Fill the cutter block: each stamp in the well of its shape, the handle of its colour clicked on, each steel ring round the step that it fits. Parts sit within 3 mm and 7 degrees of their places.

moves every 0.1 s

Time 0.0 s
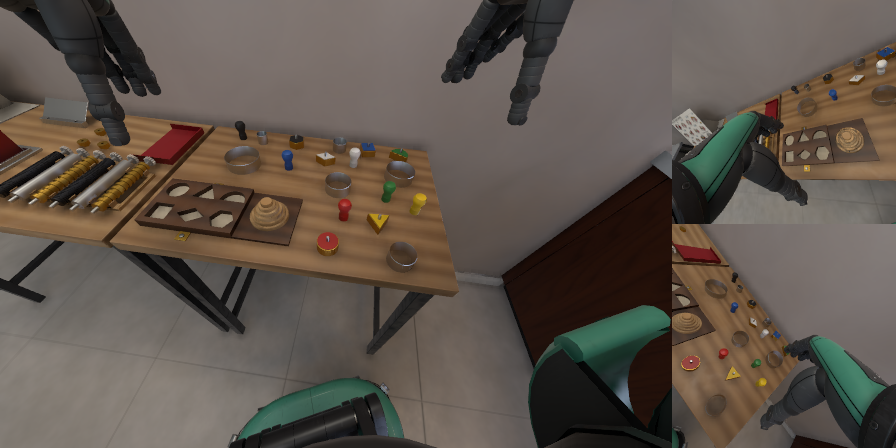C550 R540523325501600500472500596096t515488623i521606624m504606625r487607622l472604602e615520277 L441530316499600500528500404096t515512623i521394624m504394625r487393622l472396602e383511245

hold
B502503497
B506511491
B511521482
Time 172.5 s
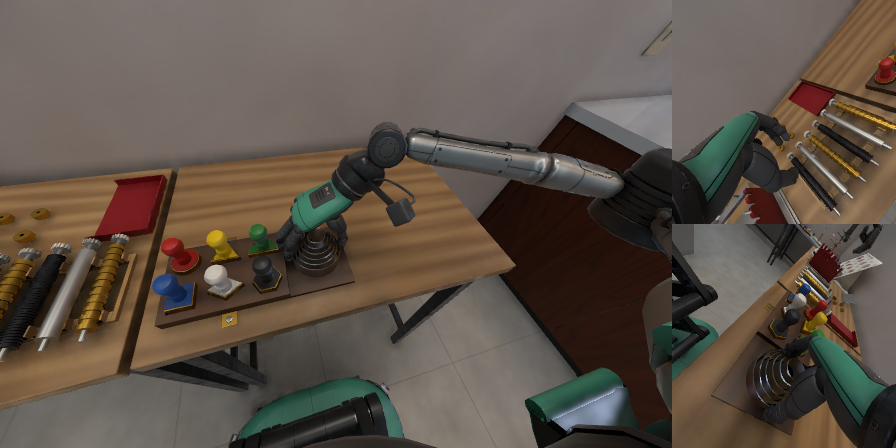C550 R492589311500600500404500471088t515496624i524600625m506598625r490543556l478542551e595540300 L361548276500600499493499400042t515482624i524424625m507425625r490459566l478461559e380527178

Rt500498500i500502500m500502500
Rt500495500i500504500m500505500r500499501l500499501
Rm500505500r500499502
R500497499r500498506l500499504
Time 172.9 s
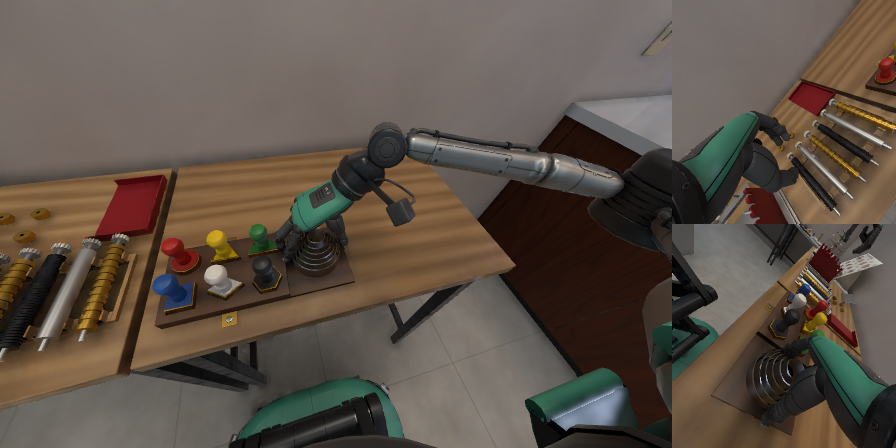C550 R492589311500600500404500471096t515491624i524604625m506603625r490542557l478541552e595540300 L361548276500600499493499400042t515482624i524424625m507425625r490459566l478461559e380527178

R500484499r500499504l501499503
R502470500r500499506l501499506
R511462502r500499505e508484495
R522460505l500499504
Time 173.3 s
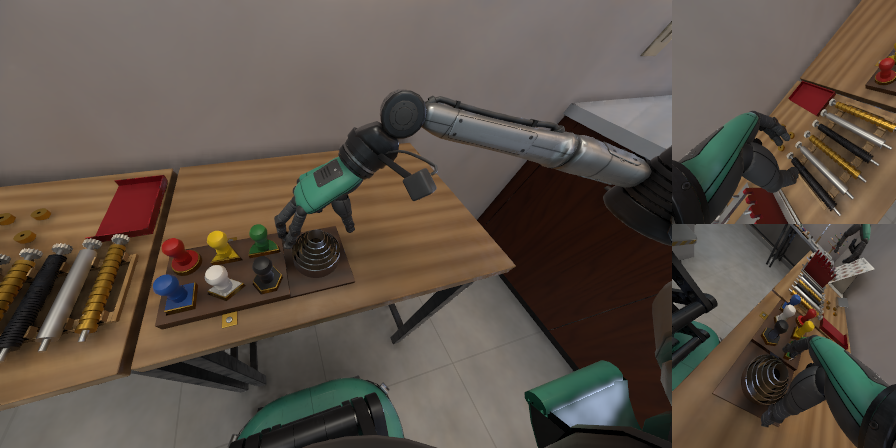C550 R495576312500600501404500471096t515490624i524604625m506604625r490540565l479539558e597537300 L361549277500600499493499400042t515482624i524424625m507425625r490459566l478461559e380527178

R533464507r500500502l500500502
R541472508
R544474509
R545474509
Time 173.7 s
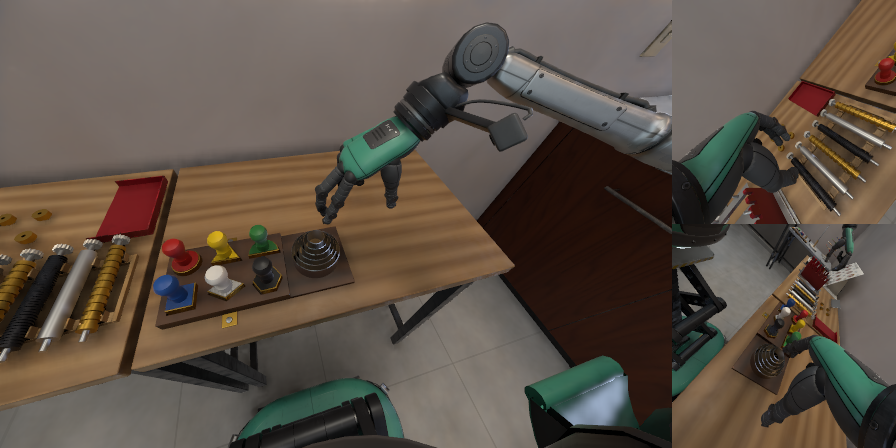C550 R512564315500600501404500471096t515490624i524604625m506604625r490540566l478539559e606532291 L360549277500600499493499400042t515482624i524424625m507425625r490459566l478461559e380527178

R545475510
R544478510
R540485509
R534491507
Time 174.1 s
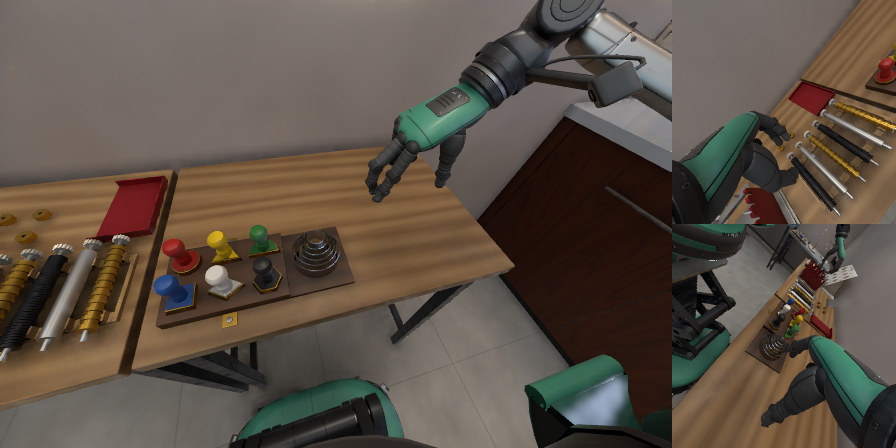C550 R530556320500600501404500471096t515490624i524604625m506604625r490540566l478539559e614530281 L360549277500600499493499400042t515482624i524424625m507425625r490459566l478461559e380527178

R520496504
hold
hold
hold
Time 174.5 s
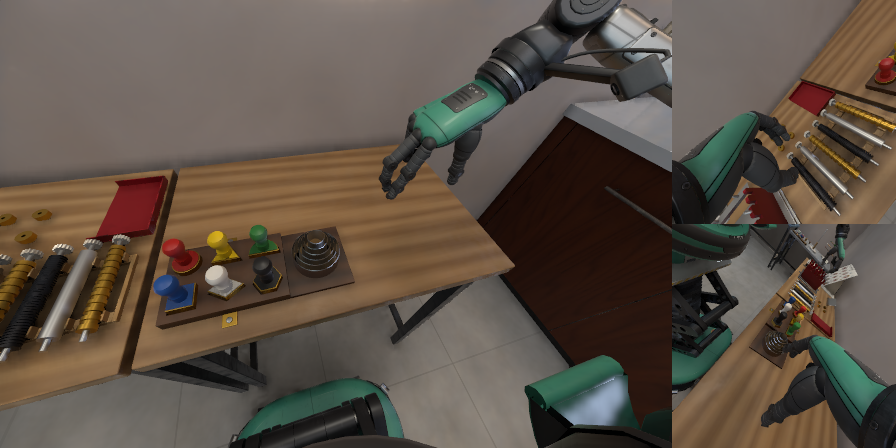C550 R533555320500600500404500471096t515490624i524604625m506604625r490540566l478539559e615530278 L360549277500600499493499400042t515482624i524424625m507425625r490459566l478461559e380527178

hold
hold
hold
hold
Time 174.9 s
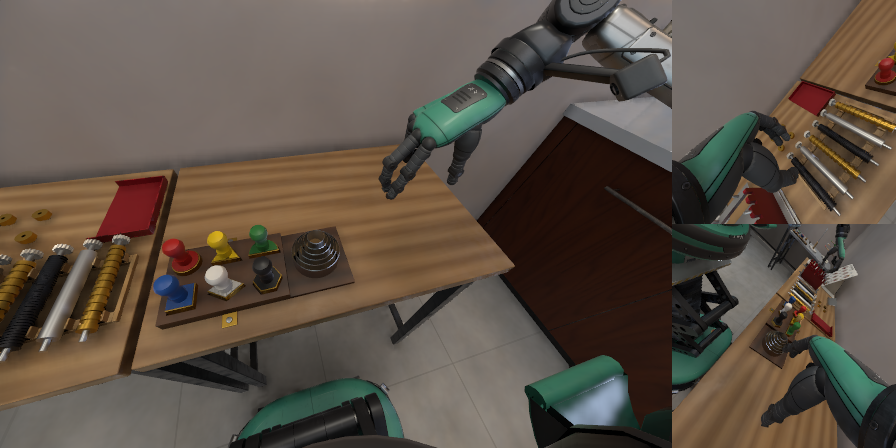C550 R533555320500600500404501471096t515490624i524604625m506604625r490540566l478539559e615530278 L360549277500600499493499400042t515482624i524424625m507425625r490459566l478461559e380527178

hold
hold
hold
hold
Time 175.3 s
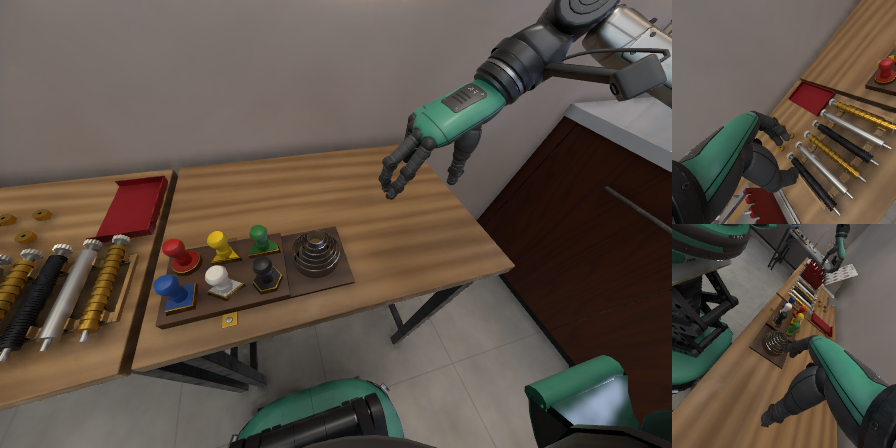C550 R533555320500600500404501471096t515490624i524604625m506604625r490540566l478539559e615530278 L360549277500600499493499400042t515482624i524424625m507425625r490459566l478461559e380527178

done
